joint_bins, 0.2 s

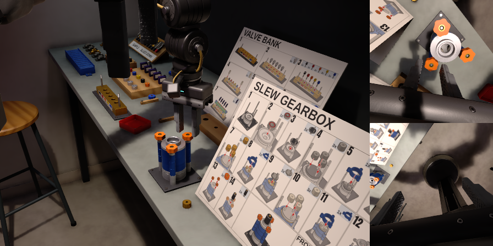R joints 141 6 -96 110 -68 47 -145, 366 -19 444, 0 0 -100, -25 -97 0, 110. L joints 108 51 -126 113 -66 1 -159, 459 379 126, 0 0 -100, -79 61 0, 34. Torso joints 783. Camera 385 -447 567, 7 89 -46, 100 -9 -1

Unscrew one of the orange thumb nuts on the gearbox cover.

128 128 129 129 128 128 129 255 126 128 128 129 129 125 128 0 128
